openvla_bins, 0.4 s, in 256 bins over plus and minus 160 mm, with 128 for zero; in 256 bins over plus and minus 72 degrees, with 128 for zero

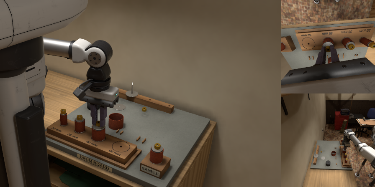R -131 87 984, -6 88 46, -94 -21 27, 16. Base. Camera 1455, 7 -89 -46

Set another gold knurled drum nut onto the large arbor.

128 128 128 123 202 167 25 128 128 128
